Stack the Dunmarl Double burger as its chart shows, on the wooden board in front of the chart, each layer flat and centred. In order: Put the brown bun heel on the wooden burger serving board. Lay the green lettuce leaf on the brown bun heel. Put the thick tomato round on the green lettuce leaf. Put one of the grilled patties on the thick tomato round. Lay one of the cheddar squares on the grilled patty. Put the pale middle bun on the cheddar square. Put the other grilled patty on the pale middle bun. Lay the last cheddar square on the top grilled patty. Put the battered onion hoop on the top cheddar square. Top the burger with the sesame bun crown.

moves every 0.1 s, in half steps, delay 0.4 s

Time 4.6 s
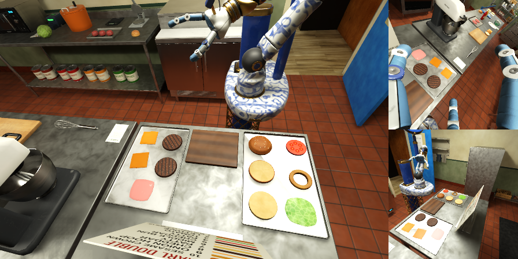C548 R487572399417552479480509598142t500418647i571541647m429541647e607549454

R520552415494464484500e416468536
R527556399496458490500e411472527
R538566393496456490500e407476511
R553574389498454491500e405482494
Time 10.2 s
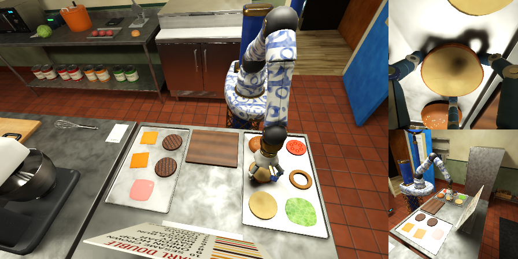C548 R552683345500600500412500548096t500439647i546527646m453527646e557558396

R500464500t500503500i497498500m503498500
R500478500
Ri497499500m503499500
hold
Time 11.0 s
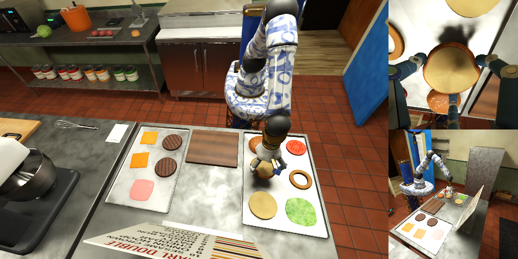C548 R552673345500600500412500548087t500443647i542524646m457525646e558552402

R478496517500510500500
R463494528500516500500
R453490537500520500500m502499500
R438488548500524500500
R427490556500528500500
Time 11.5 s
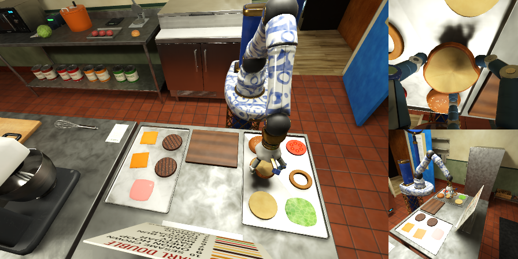C548 R551672346500600500413500550086t500444647i542524646m457525646e557551404

R421494561500530500500
R419494563501532501500i498499500
R419496563501532501500
R422496563501532499500
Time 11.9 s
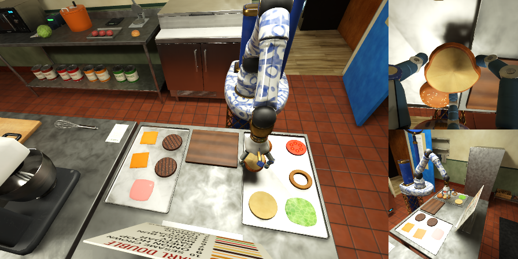C548 R540670355500600499422501563085t500445647i542524646m458524646e553547410

R423496561501530499500t500501500
R425498557501528501500
R437498549501524501500
R448498541501522501500
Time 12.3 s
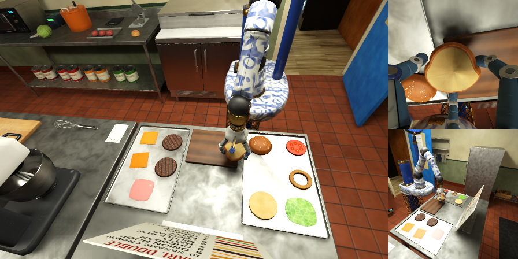C548 R523669368500600499439501579085t500445647i541524647m458524646e547544416

R460498531501516501500
R472500520501510501500
R487500509
R497500503500502500500
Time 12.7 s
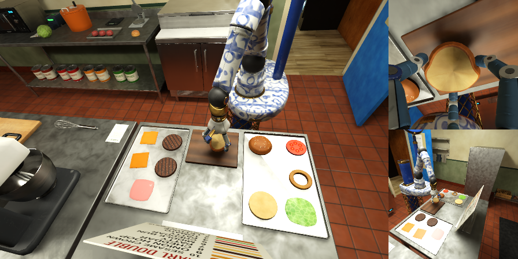C548 R508668380501600499456501590084t500445647i541524647m458524646e543544420

hold
Rt500501500
hold
R499510499e490504498
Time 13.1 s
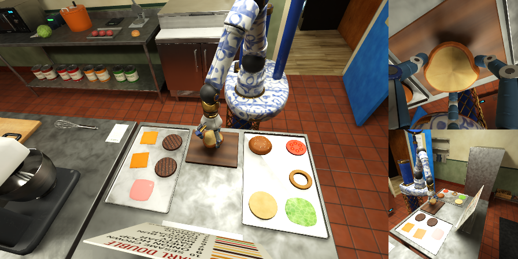C548 R503668384500600500462500593084t500445647i541524647m458524646e542544420

R499522496
R499534493
R502542493
R500540494
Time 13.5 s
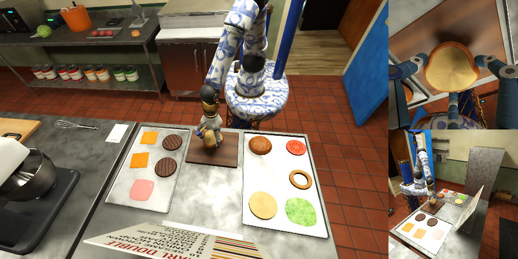C548 R504669384500600500463500593084t500445647i541524647m458524646e541544420

R500534497
R501522499
R500512500
R500506500
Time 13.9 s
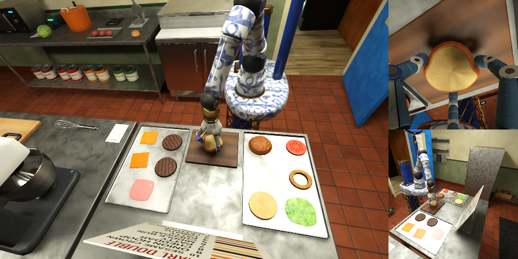C548 R504677382500600500463500593084t500445647i541524647m458524646e537548414

hold
hold
hold
Rt500498500i503502500m497501500
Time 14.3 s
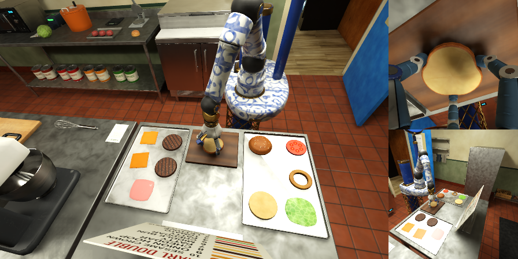C548 R503681382500600500463500593084t500445647i541524647m458524646e536550412

Rt500493501i510506501m490506501
Rt500489500i515509500m486508500
Ri514508500m486508500
Ri512507499m489507499
Ri508504499m492505499
Ri502501500m496502500
